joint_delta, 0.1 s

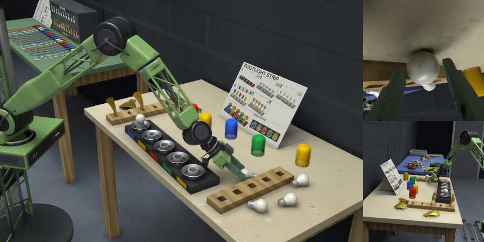R joints 8 49 94 126 15 42, 1096 -93 29, 73 11 -67, -16 99 0, 50. Torso joints 547. Base. Camera 1202 -1546 959, -21 87 -44, 97 23 0

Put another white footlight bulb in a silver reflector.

R498512486500498502500 B500500500
